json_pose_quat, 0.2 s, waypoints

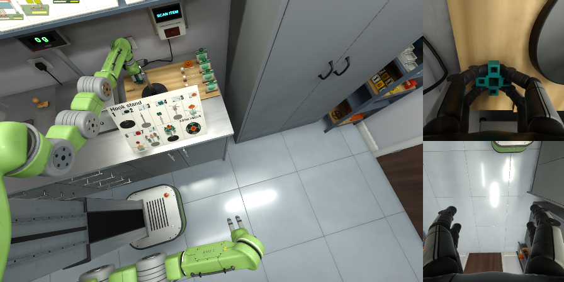R 579 -211 142, 0 0 -100, 0 100 0, 126, tips 18 -74 147, 18 74 147, -18 74 147, -18 -74 147. L 281 770 27, 0 0 -100, -2 -100 0, 11, tips 19 14 146, 18 -14 146, -18 -13 146, -18 14 146. Base. Camera 525 -62 1032, 6 31 -95, 96 -27 -2
{"right": {"position": [0.579, -0.211, 0.142], "rotation": [0.001, 0.000, -1.000, 0.000], "gripper": 0.126, "thumb": [0.018, -0.074, 0.147], "index": [0.018, 0.074, 0.147], "middle": [-0.018, 0.074, 0.147], "ring": [-0.018, -0.074, 0.147]}, "left": {"position": [0.281, 0.770, 0.027], "rotation": [0.001, -1.000, 0.010, -0.002], "gripper": 0.011, "thumb": [0.019, 0.014, 0.146], "index": [0.018, -0.014, 0.146], "middle": [-0.018, -0.013, 0.146], "ring": [-0.018, 0.014, 0.146]}, "base": [0.000, 0.000, 0.000]}

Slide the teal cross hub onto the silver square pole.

{"left": {"position": [0.281, 0.771, 0.027], "gripper": 0.000, "thumb": [0.018, -0.012, 0.132], "index": [0.018, 0.022, 0.124], "middle": [-0.018, 0.023, 0.123], "ring": [-0.018, -0.022, 0.123]}}
